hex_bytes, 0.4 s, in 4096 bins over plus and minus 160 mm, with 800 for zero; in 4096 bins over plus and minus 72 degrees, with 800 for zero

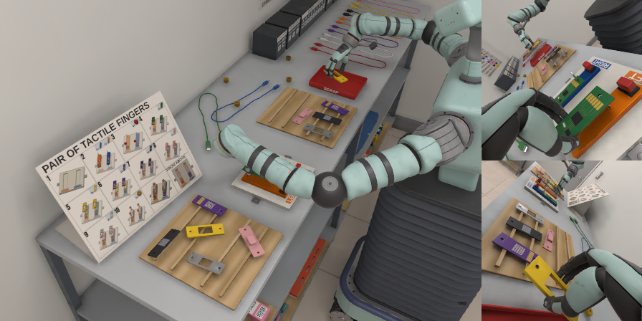R 376 895 1470, -2 100 -1, -86 -3 -51, 29, tips 13 19 104, 18 60 105, 3 61 105. L 49 930 976, 4 100 0, -50 2 -87, 29, tips 13 -19 105, 17 -60 105, 4 -60 105. Base. Camera 1847, 1 68 74, 100 -1 0

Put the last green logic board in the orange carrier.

800800800800800800D1E80080080080080080080080080080E800814800800800D1D800800800800800800800800800800800800
